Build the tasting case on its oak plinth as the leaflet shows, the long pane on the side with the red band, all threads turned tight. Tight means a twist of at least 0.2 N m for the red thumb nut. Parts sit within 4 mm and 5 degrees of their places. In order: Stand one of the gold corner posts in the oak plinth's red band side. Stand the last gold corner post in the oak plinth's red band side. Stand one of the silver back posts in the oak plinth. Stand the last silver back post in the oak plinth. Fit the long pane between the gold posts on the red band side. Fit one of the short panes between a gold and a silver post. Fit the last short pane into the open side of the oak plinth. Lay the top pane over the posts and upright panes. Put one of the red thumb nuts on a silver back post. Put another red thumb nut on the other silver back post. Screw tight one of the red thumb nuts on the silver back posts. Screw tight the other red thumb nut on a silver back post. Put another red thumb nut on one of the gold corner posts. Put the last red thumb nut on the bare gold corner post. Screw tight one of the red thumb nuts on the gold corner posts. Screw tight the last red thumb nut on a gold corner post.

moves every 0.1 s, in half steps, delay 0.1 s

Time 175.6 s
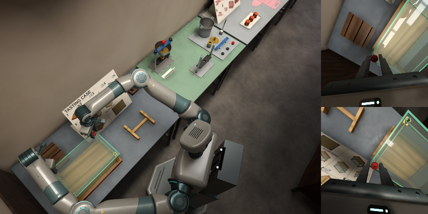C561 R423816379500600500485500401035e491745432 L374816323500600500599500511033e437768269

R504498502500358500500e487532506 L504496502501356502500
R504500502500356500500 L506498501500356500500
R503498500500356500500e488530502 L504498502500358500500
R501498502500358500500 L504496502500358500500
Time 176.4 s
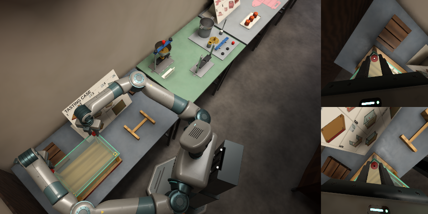C561 R423816379500600500600500495035e488755435 L374815323500600500479500598033e437767269

R503498500500356500500 L504496502500356500500
R503498500500356500500 L504498502500358500500
R503498500500356500500e492524499 L503498500500358500500
R504500502500358500500 L503498500500358500500
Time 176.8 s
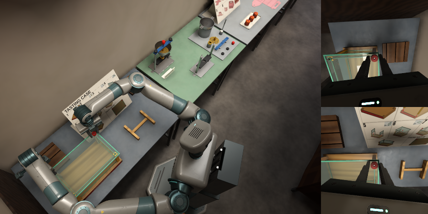C561 R423816379500600500570500571035e487759435 L374815323500600501413500550033e437767268

R503498503500366500500 L504498502500364500500
R504498502500404500500 L506498501500404500500
R503500500500456500465 L504500502500456500466
R503498500498528501500e500494497 L503500500500530500500
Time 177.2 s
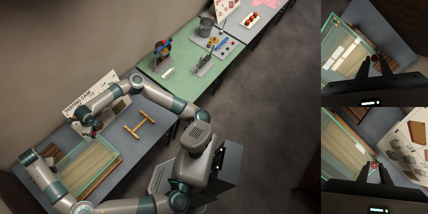C561 R423816379500600500501500600035e486762436 L374815323500600500403500475033e437766268

R503500500498588501500 L503498500500588500500
R503498500498626501500 L504498502500624500500
R501498502500640500500e503484495 L504498502498638501500
R501498502500642500500 L504498502498642501500
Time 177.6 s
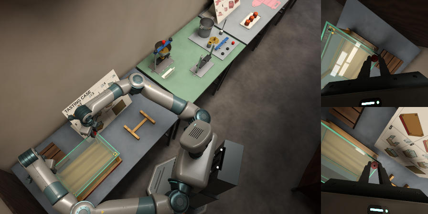C561 R423816379500600500534500594026e486761436 L374816323500600501400500509025e437767268

R501498502501642502500e505480493 L504498502498644501500
R504498502501642502500 L503498500500644500500
R504498502501644502500e506478492 L503498500500644500500
R504498502500644500500 L503498500500642500500e499502508
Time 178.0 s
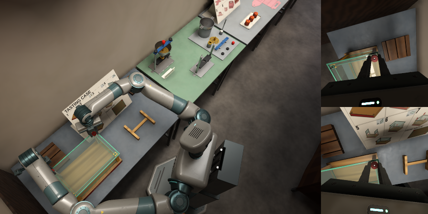C561 R423816379500600500592500538026e487757435 L374816323500600500440500580025e437767268

R503498503500644500500 L504498502500642500500
R503498503500642500500e504476489 L504498502500642500500
R503498503500642500500 L504498502500644500500
R504498502501642502500 L504498502500644500500
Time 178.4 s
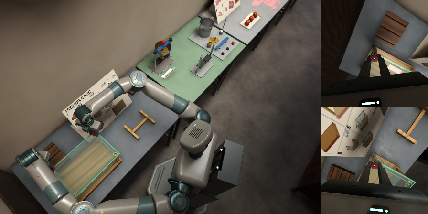C561 R423816379500600500590500456026e489753435 L374816323500600500518500598025e437767269

R504498502501644502500e506474485 L504498502500644500500
R504498502503644500500 L504498502500642500500
R503498503500644500500e506470479 L504498502500642500500
R503498503500642500500 L504498502500644500500
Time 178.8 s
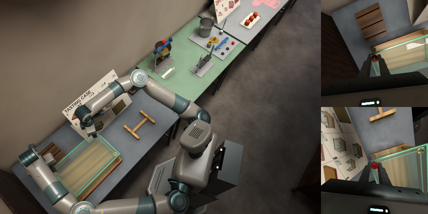C561 R423816379500600500528500404026e490748433 L374816323499600500586501552025e437768268

R504498502500642500500e506470479 L504498502502644499500
R504498502500642500500 L504498502499644498500
R504498502502644499500e507470474 L504498502499642498500
R504498502502644499500 L504498502499642498500
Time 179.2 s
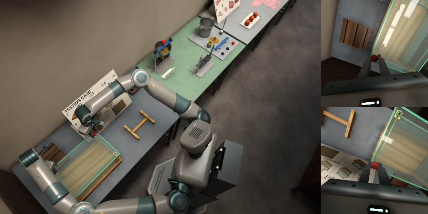C561 R423816379500600499448499415026e492742431 L374816323499600500596501471025e437769268

R504498502502644499500e507468468 L504498502500642500500
R504498502502642499500 L504498502500644500500
R504498502500642500500e508468465 L504498502500644500500
R504498502500642500500 L504498502500644500500
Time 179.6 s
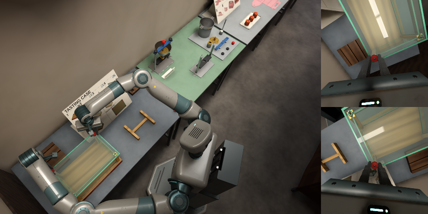C561 R423816379500600500402500482026e494736427 L374816323499600500543500410025e437769268

R504498502500636500500 L504498502499636498500
R503498500500596500500 L504498502500596500500
R504498502500552500500 L504498502500552500500
hold
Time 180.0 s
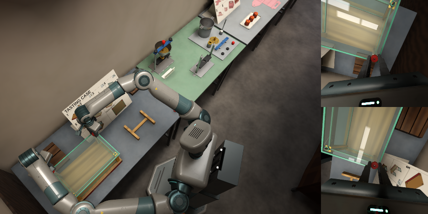C561 R423816379500600500417500556026e496731422 L374816323500600500468500405025e436770269

hold
hold
hold
R503498500502454499510e490514500 L503498500500456500510
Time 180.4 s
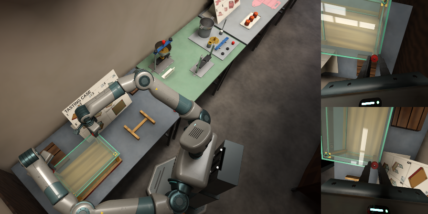C561 R423816379500600500422500562026e496731422 L374816323500600500460500408025e436770269

R503498500502408499508 L503498500500410500509
R501498502500374500500 L503498500500376500500
R503498503500364500500e482542528 L504496502500366500500
R503498503500362500500 L504496502500364500500
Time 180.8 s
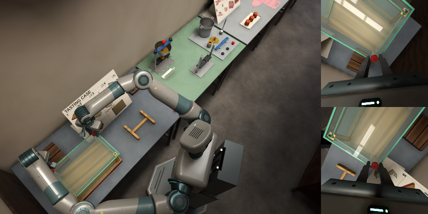C561 R423816379500600500401500516034e495733424 L374816323500600500509500400034e436770269

R504498502500360500500e482540520 L504496502500364500500
R503498500500360500500 L504498499501364502500
R503498500500362500500e484540518 L503498500501364502500
R503498500500362500500 L503498500500364500500e502496506
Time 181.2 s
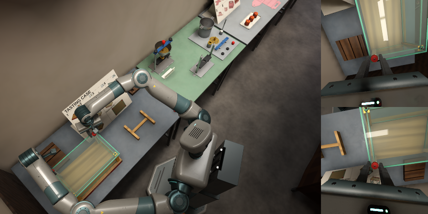C561 R423816379500600500421500439034e493739429 L374816323500600500577500436034e436770269

R504498502500362500500 L504496502500364500500
R504500502500360500500e485538513 L504496502500364500500
R503500503500360500500 L504498502500364500500
R503498500500360500500e487532506 L504498502501364502500
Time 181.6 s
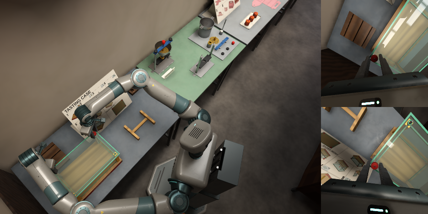C561 R423816379500600500490500401034e491745432 L374816323500600500599500511034e437769269

R503498500500362500500 L503498500501364502500
R503498500500362500500 L503496500501364502500
R504498502500360500500e485536504 L503496500500364500500
R503498503500360500500 L504496502500364500500
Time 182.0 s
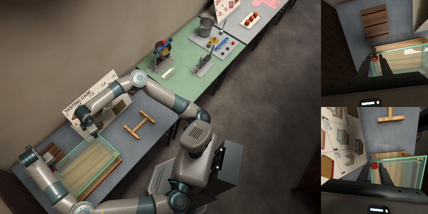C561 R423816379500600500565500424034e489750434 L374816323500600500562500579034e437768268

R503498503501360502500e488528502 L504498502500364500500
R503500500501362502500 L504498502500364500500
R503498500500360500500e492524499 L503498500500364500500
R503498500500360500500 L504498502500362500500
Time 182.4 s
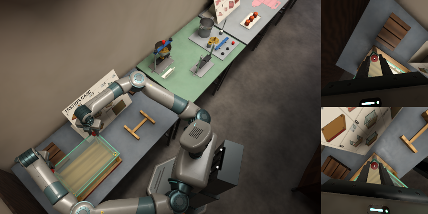C561 R423816379500600500600500496034e488755435 L374816323500600500487500599034e437768268

R503498503500360500500 L504498502500362500500e500492510
R504498502500362500500 L504496502500364500500
R504498502500368500500e492520499 L503496500500372500500
R503500500500406500500 L503498500500408500500
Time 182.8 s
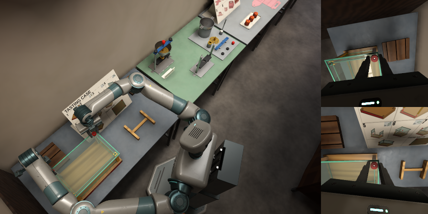C561 R423816379500600500571500570034e487759436 L374816323500600500420500559034e437766268

R503500500500456500466 L503500500500458500465
R503500500500526500500 L503500500500526500500
R503498500500580500500 L504500502500580500500
R503498500498614501500e503484495 L504500502498614501500
